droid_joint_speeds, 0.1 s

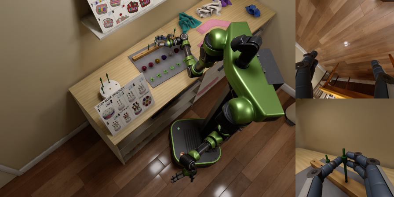R joints 85 12 82 86 -100 7, 354 -712 952, 90 -42 -10, -43 -91 0, 7, tips 0 -14 144, 12 12 146, -12 9 146. L joints 33 -23 126 -28 -108 -33, 281 426 805, 33 34 -88, -94 6 -33, 126, tips 0 75 145, 12 -74 147, -12 -74 147. Torso joints 605. Base. Camera 546 596 2367, -4 -46 -88, -100 8 1

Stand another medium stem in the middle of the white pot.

[0.00, 0.00, 0.32, 0.06, -0.02, 0.32, 1.00, 0.000, 0.000, 0.000, 0.000, 0.000, 0.000, 0.000, 0.000, 0.000, 0.00, 0.00, 0.00, 0.00, 0.00, 0.00, 0.00, 0.000, 0.000, 0.000, 0.000, 0.000, 0.000, 0.000, 0.000, 0.000, 0.000, 0.000, 0.000, 0.00]
